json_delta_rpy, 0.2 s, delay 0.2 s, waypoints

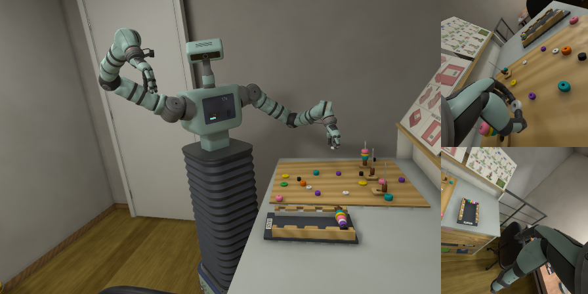R 339 -421 513, 0 0 -100, 100 0 0, 81, tips 13 -10 103, 18 89 104, 3 90 105. L 481 355 118, -1 -1 -100, -93 36 0, 10, tips 14 -23 90, 15 -55 92, 5 -38 53. Base. Camera 1289 -704 565, -84 47 -29, 52 85 -13

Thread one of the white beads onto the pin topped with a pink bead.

{"right": {"position": {"x": -0.4, "y": -0.2, "z": -0.1}, "rotation": {"roll": 0.0, "pitch": 0.2, "yaw": 0.1}}, "left": {"position": {"x": 60.5, "y": 80.3, "z": 30.0}, "rotation": {"roll": 0.5, "pitch": -0.4, "yaw": 14.1}, "grip": 0.00, "thumb": {"thumb_x": 0.2, "thumb_y": -5.6, "thumb_z": -2.1}, "index": {"index_x": 1.1, "index_y": 6.3, "index_z": -2.4}, "middle": {"middle_x": 0.0, "middle_y": -0.5, "middle_z": -0.4}}, "base": {"forward": -0.2, "left": 0.0, "turn_left": -0.1}}
